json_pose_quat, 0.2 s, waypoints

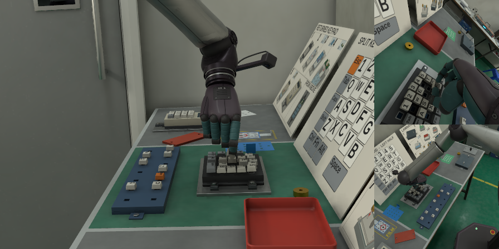R 586 -120 56, 0 -1 -100, -27 -96 1, 5, tips 18 32 107, 18 60 108, 6 45 62, -11 42 56, -22 42 51. Base. Camera 315 -970 341, 21 95 -24, 97 -23 -5
{"arm": {"position": [0.586, -0.120, 0.056], "rotation": [0.007, 0.990, -0.139, 0.003], "gripper": 0.005, "thumb": [0.018, 0.032, 0.107], "index": [0.018, 0.060, 0.108], "middle": [0.006, 0.045, 0.062], "ring": [-0.011, 0.042, 0.056], "little": [-0.022, 0.042, 0.051]}, "base": [0.000, 0.000, 0.000]}

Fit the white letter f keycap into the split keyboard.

{"arm": {"position": [0.586, -0.121, 0.043], "rotation": [0.005, 0.989, -0.146, -0.001], "gripper": 0.000, "thumb": [0.018, 0.037, 0.104], "index": [0.019, 0.055, 0.105], "ring": [-0.010, 0.042, 0.056], "little": [-0.021, 0.041, 0.052]}}
